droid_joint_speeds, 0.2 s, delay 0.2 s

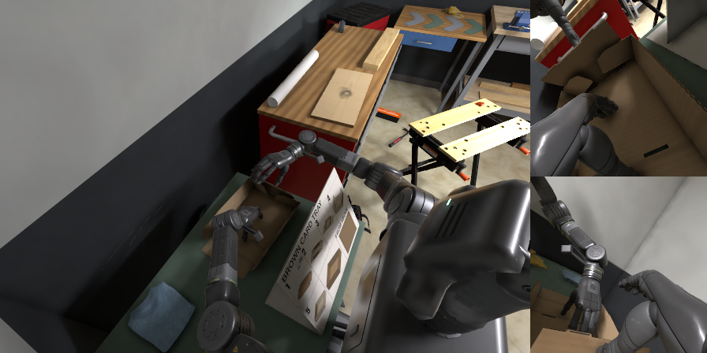R joints 13 53 -2 80 132 -74 -80, 443 -339 959, 24 65 -72, 34 64 70, 96, tips 15 -10 123, 21 104 125, 4 106 125, -12 107 121, -28 103 103. L joints 64 -11 -84 47 89 -50 -44, 450 -215 815, 1 -2 -100, 3 100 -2, 96, tips 15 11 122, 21 -105 124, 4 -107 125, -12 -107 122, -28 -105 102. Torso joints 327. Base. Camera 167 184 1689, 31 -57 -76, -89 -46 -2

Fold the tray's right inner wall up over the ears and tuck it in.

[0.06, -0.02, -0.08, 0.01, -0.08, 0.08, 0.07, 0.00, 0.000, 0.000, 0.000, 0.000, 0.000, 0.000, 0.000, 0.000, 0.000, 0.000, 0.000, 0.000, 0.000, 0.000, 0.000, 0.00, 0.00, 0.00, 0.00, 0.00, 0.00, 0.00, 0.09, 0.000, 0.000, 0.000, 0.000, 0.000, 0.000, -0.004, 0.005, 0.004, 0.000, 0.000, 0.000, 0.000, 0.000, 0.000, 0.000, 0.000, 0.000, 0.00]
